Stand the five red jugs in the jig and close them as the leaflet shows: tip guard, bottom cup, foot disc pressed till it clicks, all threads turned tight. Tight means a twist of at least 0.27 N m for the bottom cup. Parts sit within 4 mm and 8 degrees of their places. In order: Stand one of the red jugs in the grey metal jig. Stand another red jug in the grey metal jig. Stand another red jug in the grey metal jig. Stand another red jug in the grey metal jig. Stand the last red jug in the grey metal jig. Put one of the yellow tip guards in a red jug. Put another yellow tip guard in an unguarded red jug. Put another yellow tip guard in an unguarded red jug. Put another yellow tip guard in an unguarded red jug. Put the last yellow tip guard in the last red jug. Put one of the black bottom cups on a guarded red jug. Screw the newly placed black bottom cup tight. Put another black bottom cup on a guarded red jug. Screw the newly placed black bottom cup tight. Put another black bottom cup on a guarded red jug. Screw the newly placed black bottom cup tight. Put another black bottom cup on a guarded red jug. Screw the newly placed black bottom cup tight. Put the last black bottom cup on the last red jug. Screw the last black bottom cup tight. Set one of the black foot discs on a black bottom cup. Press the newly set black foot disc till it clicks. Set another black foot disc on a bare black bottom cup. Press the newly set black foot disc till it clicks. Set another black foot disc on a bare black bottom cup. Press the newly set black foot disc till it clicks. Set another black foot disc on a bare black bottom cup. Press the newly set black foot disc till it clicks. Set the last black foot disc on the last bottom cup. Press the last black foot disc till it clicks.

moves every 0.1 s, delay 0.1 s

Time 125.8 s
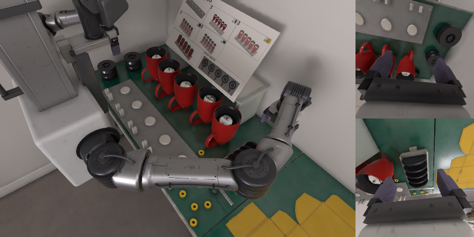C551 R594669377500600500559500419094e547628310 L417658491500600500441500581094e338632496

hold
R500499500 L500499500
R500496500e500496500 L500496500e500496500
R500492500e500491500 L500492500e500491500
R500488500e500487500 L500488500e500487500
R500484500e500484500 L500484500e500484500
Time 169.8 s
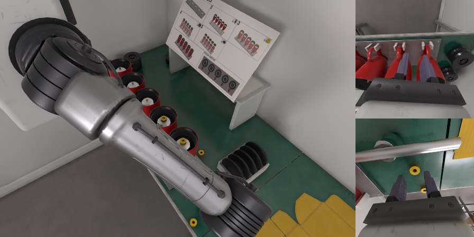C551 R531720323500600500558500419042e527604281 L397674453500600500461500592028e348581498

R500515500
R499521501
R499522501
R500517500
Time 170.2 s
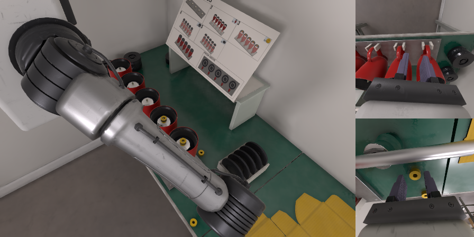C551 R531728323500600500558500419042e525610285 L397674453500600500461500592028e348581498

R500511500500500500460
R501505500500500500460
R500501500500500500460
hold
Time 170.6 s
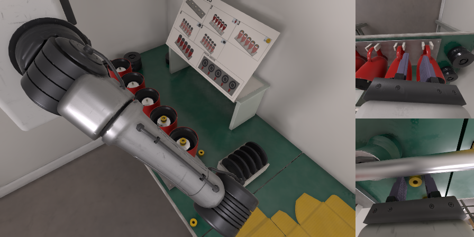C551 R531731324500600500558500419038e524612287 L397674453500600500461500592028e348581498

R500500499499500500466
hold
R500499500
R500493501
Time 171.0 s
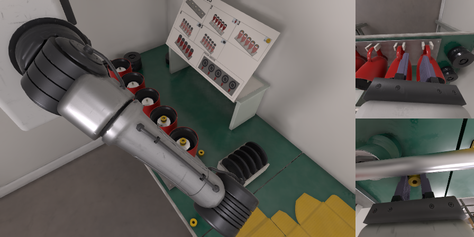C551 R531731323500600500558500419026e524612287 L397674453500600500461500592028e348581498

R499484503
R494469509
R488455516
R483447521e508472483
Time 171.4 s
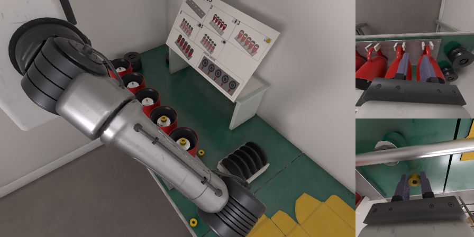C551 R529721326500600500558500419026e526608283 L397674453500600500461500592028e348581498

R482444524e508473486
R481444526e506477489
R480445526e505482493
R479448529e506487500
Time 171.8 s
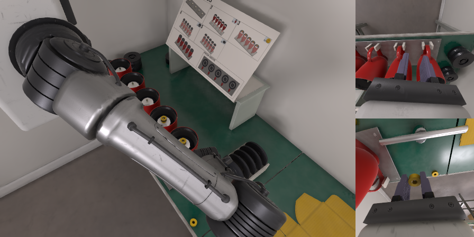C551 R521697336500600500558500419026e528597277 L397674453500600500461500592028e348581498

R477452534e508493508
R475458539e510501518
R473465543e511508528
R471474547500500500500e511516539
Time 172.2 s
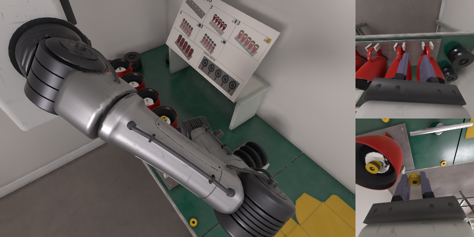C551 R512678350500600500558500419026e532593280 L397674453500600500461500592028e348581498

R469482551e509522549
R468491553e506525556
R467496555e501526561
R468501556e496526563
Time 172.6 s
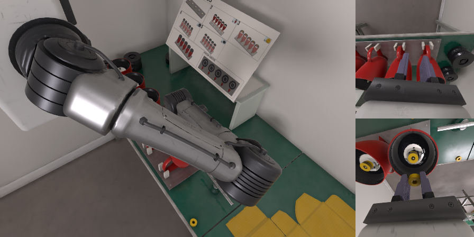C551 R499671372500600500558500419026e535602299 L397674453500600500461500592028e348581498

R467504556e490525563
R467505555e486522562
R467504555e482519561
R468504555e478516559
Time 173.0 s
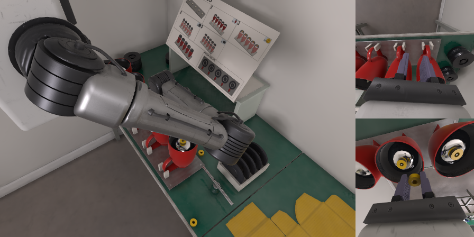C551 R484673396500600499558499419026e531612326 L397674453500600500461500592028e348581498

R467504556e474513558 L500500500
R467504555e471510556
R469505553e469508551
R474510544e470507541
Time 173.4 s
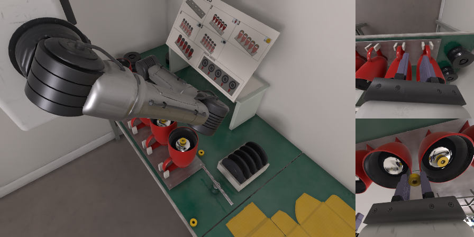C551 R470674419500600499558499419026e520618351 L397674453500600500461500592028e348581498

R480516533e474506529
R489521518
R497523506
R501520500
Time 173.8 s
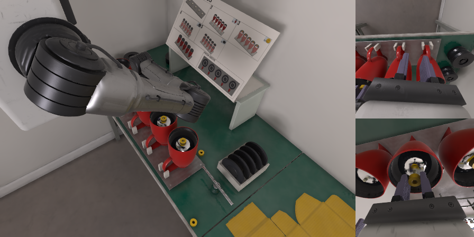C551 R463681432500600500558499419026e509621365 L397674453500600500461500592028e348581498

R501515499
R500508500
R501505500
hold
